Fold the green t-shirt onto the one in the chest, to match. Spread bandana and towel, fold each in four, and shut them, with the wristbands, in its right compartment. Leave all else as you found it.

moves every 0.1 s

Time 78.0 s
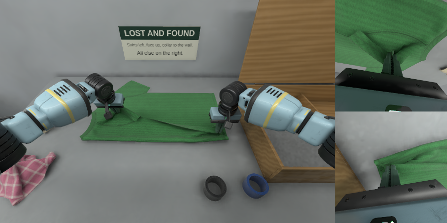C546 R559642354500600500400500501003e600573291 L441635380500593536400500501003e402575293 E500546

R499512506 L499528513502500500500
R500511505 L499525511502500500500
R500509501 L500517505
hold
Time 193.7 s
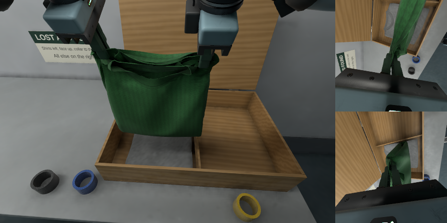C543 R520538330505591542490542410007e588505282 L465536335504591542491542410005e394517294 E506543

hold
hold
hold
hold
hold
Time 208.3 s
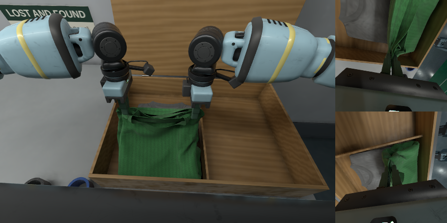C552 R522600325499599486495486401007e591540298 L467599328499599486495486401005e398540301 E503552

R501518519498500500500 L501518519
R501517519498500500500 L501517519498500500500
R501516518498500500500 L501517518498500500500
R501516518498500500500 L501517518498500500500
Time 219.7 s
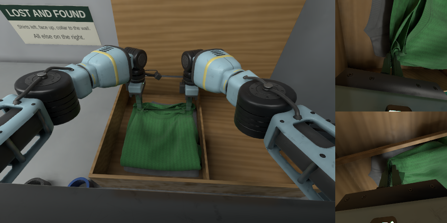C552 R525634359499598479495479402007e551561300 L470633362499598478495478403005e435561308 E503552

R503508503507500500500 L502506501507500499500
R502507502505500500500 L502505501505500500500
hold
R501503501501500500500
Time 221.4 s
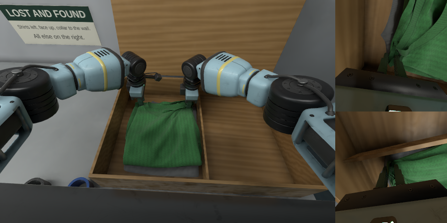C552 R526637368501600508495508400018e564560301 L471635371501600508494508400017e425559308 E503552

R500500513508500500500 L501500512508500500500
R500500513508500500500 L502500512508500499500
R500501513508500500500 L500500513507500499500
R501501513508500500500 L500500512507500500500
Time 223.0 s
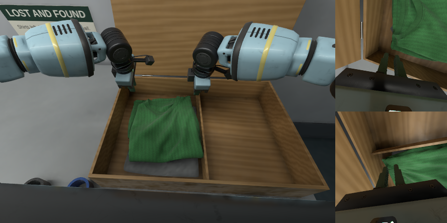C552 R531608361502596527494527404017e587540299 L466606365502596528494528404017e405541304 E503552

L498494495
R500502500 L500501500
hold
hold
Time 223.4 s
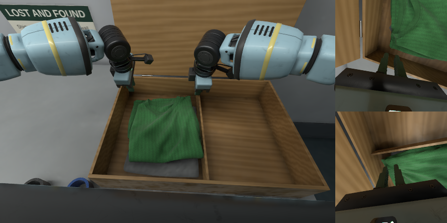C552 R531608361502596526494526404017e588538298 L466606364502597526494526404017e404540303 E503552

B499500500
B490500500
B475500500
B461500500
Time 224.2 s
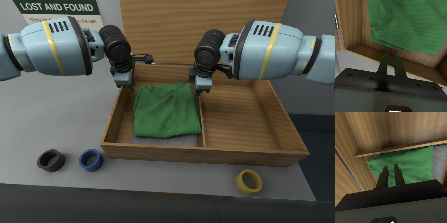C552 R531607361502596527494527404017e588539301 L466605365502596527494527404017e404540306 E503552

hold
hold
hold
hold
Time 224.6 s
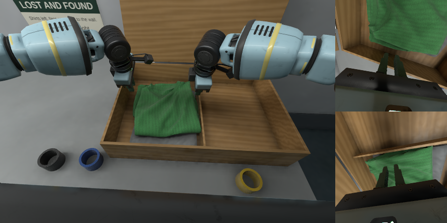C552 R531608360502597526494526404017e588538297 L466606364502597526494526404017e404540303 E503552

hold
hold
hold
hold
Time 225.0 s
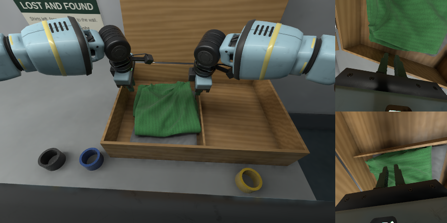C552 R531608361502596526494526404017e588538298 L466606364502597526494526404017e404540303 E503552

hold
hold
R496506486496500500530 L506507483496500500530
R492514473493500500500 L511515467493500500500
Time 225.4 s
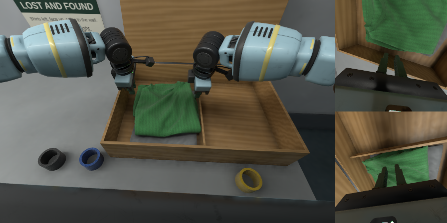C552 R530608359502597524495524403021e588539298 L467607361502597524494524403018e404540303 E503552

R491517467491500500500 L513519460492500500500
R492515467491500501500 L513517460491500501500e502505501
R492515468491500501500 L514517461491500501500e504504502
R491515468491500501500 L514518461491500500500e504507502
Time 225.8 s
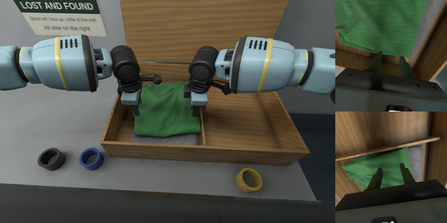C552 R526616344501599511494511401047e589543298 L472615344501599512494512401047e404543304 E503552

R491515468491500500500 L513518460491500500500
R491515470492500500500e497506500 L511517464492500501500
R494519481495500500500e497507500 L507519478495500500500
R498521494 L503522492498500500500
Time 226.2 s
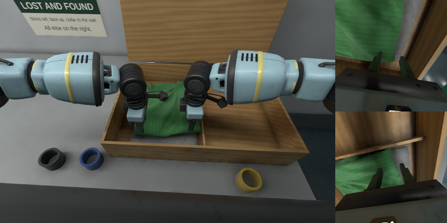C552 R522624332500600500494500400047e587546299 L477624330500600501494501400047e406547304 E503552

R500524499 L500524499
R500521501 L500521501
R500515501 L500515501
R500509500 L500508500
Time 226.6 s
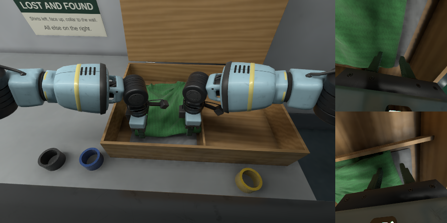C552 R522632332500600500494500400047e586551298 L477632329500600500494500400047e408553304 E503552

R500505500 L500504500
R500506500 L500505500
R500506500 L500505500
R500506500 L500505500
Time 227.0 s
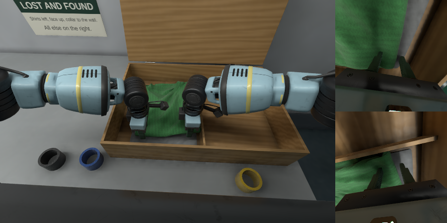C552 R522635332500600500494500400047e586553298 L477634329500600500494500400047e408554304 E503552

R500505500 L500505500
R500505500 L500505500
hold
hold
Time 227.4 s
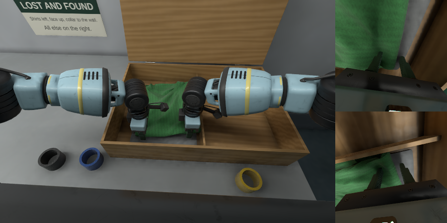C552 R522636332500600500494500400047e585554298 L477635329500600501494501400047e408555304 E503552

hold
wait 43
R500501502500500500492 L500501502499500500492
R500501504500500500484 L500501504499500500484
R500501504 L500500504500500500500
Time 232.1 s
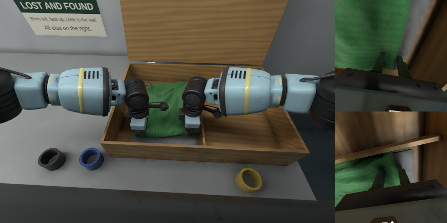C552 R522636333500600500494500400031e585554298 L477635330500600500494500400031e409555304 E503552

R500500504500500501490 L500500503500500500490
R500500504500500500490 L500500504500500500490
R500501504499500500492 L500501504500500500493
R500501504 L500501504
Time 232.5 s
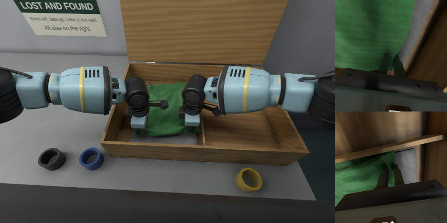C552 R522636335500600500494500400016e584554299 L477635332500600500494500400016e409555305 E503552

R501501504500500500494 L501500504500500500492
R501501504 L501500504500500500492
R500501504500500500495 L500501504
R500501505500500500495 L500501505
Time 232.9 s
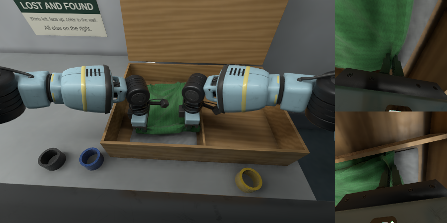C552 R522636336500600500494500400008e584555299 L477635334500600500494500400008e410555305 E503552

R501501505 L500501505
hold
hold
hold
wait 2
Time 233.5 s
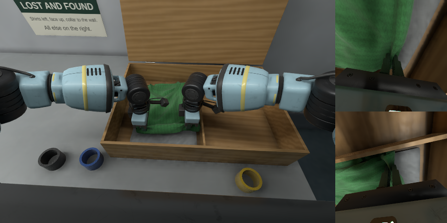C552 R523636337500600500494500400008e584555299 L477635335500600500494500400008e410555305 E503552

R500497500 L500496500
R500493499 L500493499e499493501
R500491499e501491501 L500491499
R500493499 L500492499
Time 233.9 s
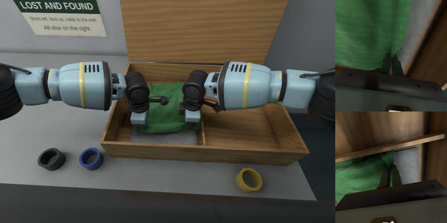C552 R523633337500600500494500400007e584553299 L477632334500600500494500400008e410553305 E503552

R499495496 L499495498
R498499492 L498499496
R498500491 L498500496
R498501490 L498501496
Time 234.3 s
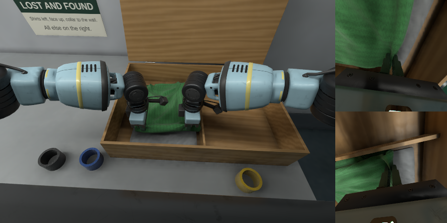C552 R522632334500600500494500400007e585552299 L477632333500600500494500400008e408553304 E503552

R498501490 L497501495
R497501490 L497501495
R497500490 L497500495
R498500490 L498500496
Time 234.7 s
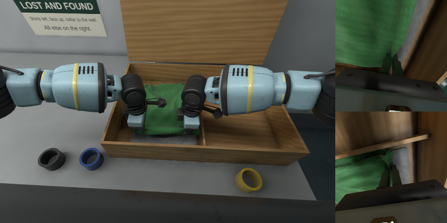C552 R521633330500600500494500400007e586552298 L475632331500600500494500400008e407553304 E503552

R498500490 L498501496
R498501490 L498501495
R498501490 L497501495
R498500491 L497500496
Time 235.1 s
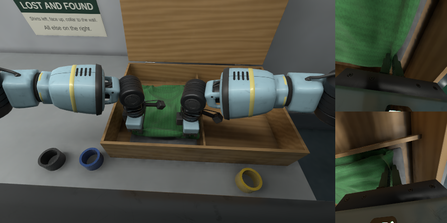C552 R520633325500600500494500400007e587552298 L474632329500600500494500400008e405553303 E503552

R499500495
L500500499
hold
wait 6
R500501500 L500502500
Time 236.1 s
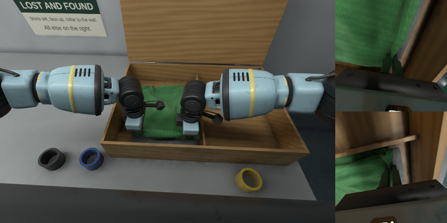C552 R519633325500600500494500400007e587552298 L474632328500600500494500400008e405553303 E503552

R499503499500500500510 L500503500500500500510
R499503497 L500503497
R500501496501500500509 L499501495500500500513
R500500495 L499500494
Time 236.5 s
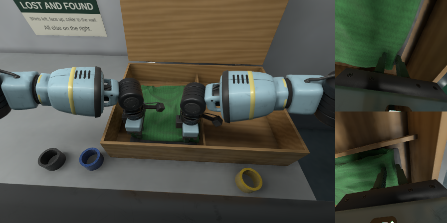C552 R519634323500600501494501400027e587553298 L474633327500600500494500400026e404553303 E503552

R500499494500500500509 L500500494500500500509
R500500494 L500500494
R500500495500500500509 L500500494500500500509
R500500494 L500500493
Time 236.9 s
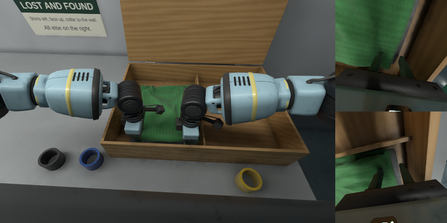C552 R519634321500600500494500400045e588552298 L474633325500600500494500400044e403553302 E503552

R500498494e500495501 L500498494
R500486497 L499486496e497490500
R500473499 L500474499e496483500
R500466500 L500468501e496481499
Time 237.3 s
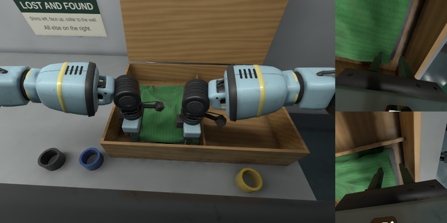C552 R519627319500600501494501400045e589548298 L474627323500600500494500400044e402549302 E503552

R503468499500501499500 L499469499499501500500
R512474499500507499500 L492474499500507500500
R521482498499514500500 L485482499500514500500
R526485498499517500500 L482485499500517500500
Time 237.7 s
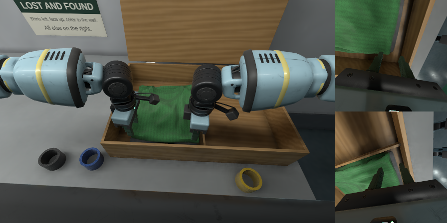C552 R525615319500600500480500402045e594542296 L469615323500600500480500402044e398544301 E503552

R526485498500517500500 L482485500500517500500
R526485497500517500500 L482485499499517500500
R526485497500517500500 L481485499499517500500
R527485498500517500500 L481485499500517500500
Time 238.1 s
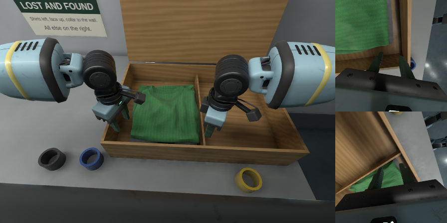C552 R535609318500600500459500409045e605538290 L462609323500600500458500409044e390541296 E503552

R527486498500517500500e522489485 L482486499500517500500e485490489
R526485497500517500500 L482485499500517500500
R526485497500517500500 L481485499500517500500
R526485498500517500500 L481485499500517500500
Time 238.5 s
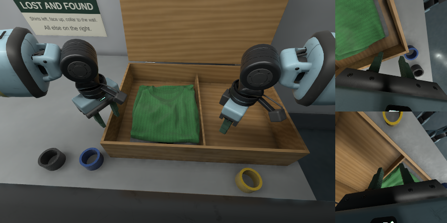C552 R548602316500600501434500425045e615534283 L453602322501600500434500425044e383537291 E503552

R524486498500516499500 L483486499500515500500
R515492499500509499500 L490492499500509500500
R505498499499503500500 L496498500
hold
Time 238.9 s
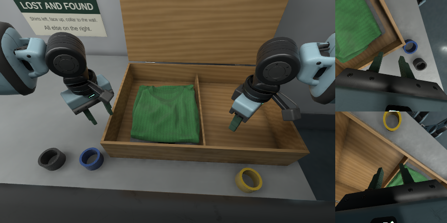C552 R554599316500600500425500434045e620533278 L449599322501600500426501433044e379536287 E503552

R500500501500500500500
hold
hold
B500502500
B500504500
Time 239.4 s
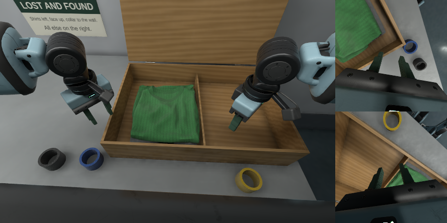C552 R554599316500600500425500434045e620533278 L449599322501600500426500433044e379536287 E503552

B501505500
B501506500
B500507500
B500509500
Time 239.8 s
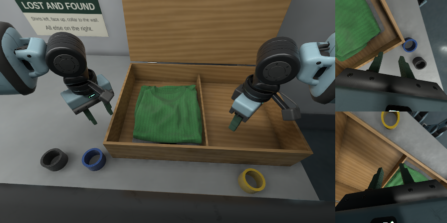C552 R554599316500600500425500433045e620533278 L449599322501600500426500433044e379536287 E503552

B500510500
B501511500
L500500500 B501513500
B501514501
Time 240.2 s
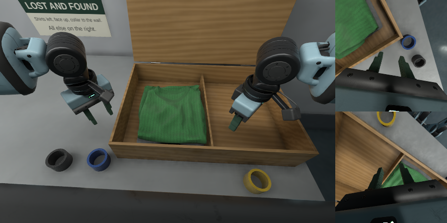C552 R554599316500600500425500433045e619533278 L449599322501600500426501433044e379536288 E503552

B500515501
B500517500
B501518500
B501519500
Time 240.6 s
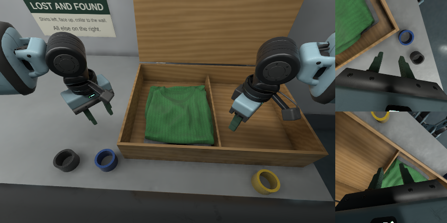C552 R554599316500600500425500433045e620533278 L449599322501600500426501433044e379536288 E503552

B501520500
B501521500
B501523501
B501524501
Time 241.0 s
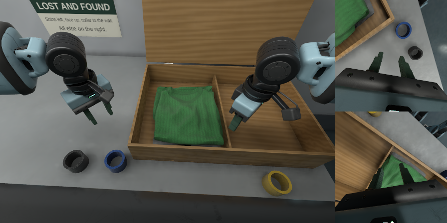C552 R554599316500600500425500433045e618533278 L449599322501600500426500433044e378536287 E503552

B501525500
B501526500
B501527500
B501528501
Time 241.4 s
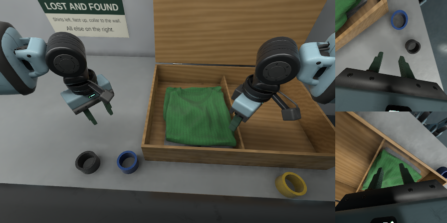C552 R554599316500600500425500433045e620533278 L449599322501600500426500433044e379536287 E503552

B501529501
B502529500
B502530500
B501532500
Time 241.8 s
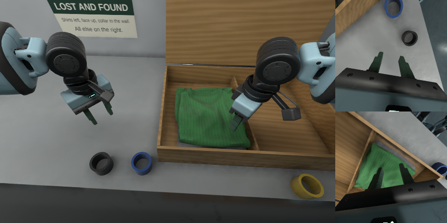C552 R554599316500600500425500433045e620533278 L449599322501600500426500433044e379536287 E503552

B501533501
B502533501
B502534501
B501535500
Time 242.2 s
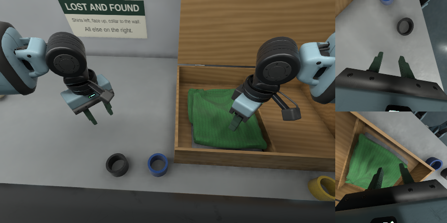C552 R554599316500600500425500433045e620533278 L449599322501600500426501433044e379536287 E503552

B501536500
B502536500
B502537501
B502537501
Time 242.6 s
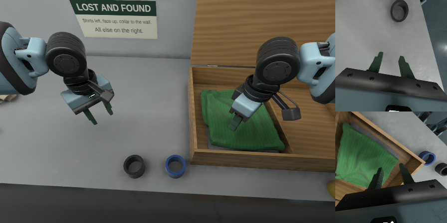C552 R554599316500600500425500433045e620533278 L449599322501600500426501433044e379536287 E503552

B502538501
B501539500
B501539500
B502539500
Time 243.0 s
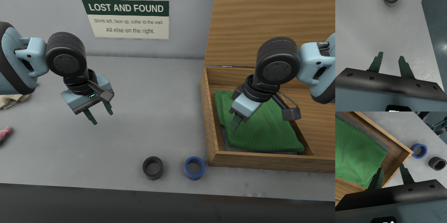C552 R554599316500600500425500433045e620533278 L449599322501600500426501433044e379536287 E503552

B502540501
B502540501
B502540501
B502540500
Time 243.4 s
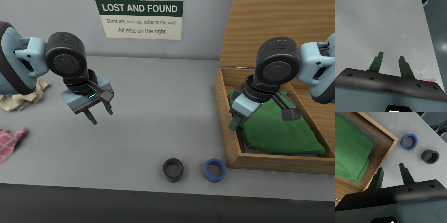C552 R554599316500600500425500433045e620533278 L449599322501600500426501433044e379536287 E503552

B501541500
B501541501
B502541501
B502541501
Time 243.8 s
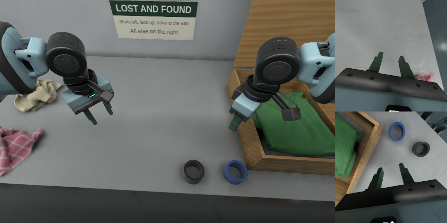C552 R554599316500600500425500433045e620533278 L449599322501600500426501433044e380536288 E503552

B502541500
B502541500
B502541501
B502540501
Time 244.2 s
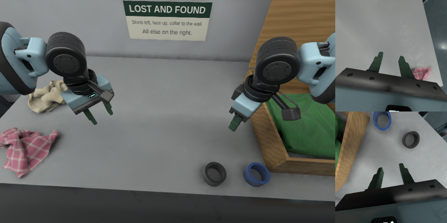C552 R554599316500600500425500433045e620533278 L449599322501600500426500433044e379536287 E503552

B502540501
B502540500
B501540500
B501540500
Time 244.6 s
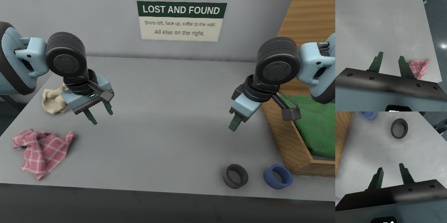C552 R554599316500600500425500433045e620533278 L449599322501600500426500433044e379536287 E503552

B502540501
B502539501
B502538501
B502538500
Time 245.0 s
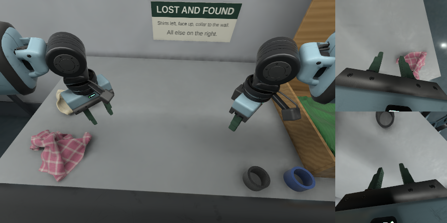C552 R554599316500600500425500433045e620533278 L449599322501600500426501433044e380536287 E503552

B502537500
B501537501
B501536501
B501536500
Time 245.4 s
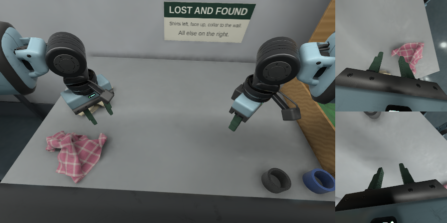C552 R554599316500600500425500433045e620533278 L449599322501600500426501433044e379536287 E503552

B502535500
B502534501
B502533501
B501532500
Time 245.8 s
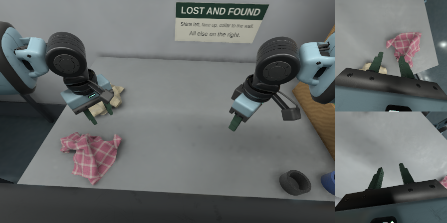C552 R554599316500600500425500433045e620533278 L449599322501600500426500433044e379536287 E503552

B501532500
B501531501
B501530501
B501529500
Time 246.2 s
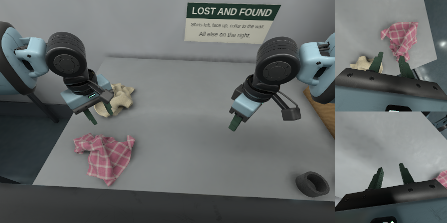C552 R554599316500600500425500433045e618533278 L449599322501600500426501433044e378536288 E503552

B502528500
B502527500
R500500500 B501526501
B501525501
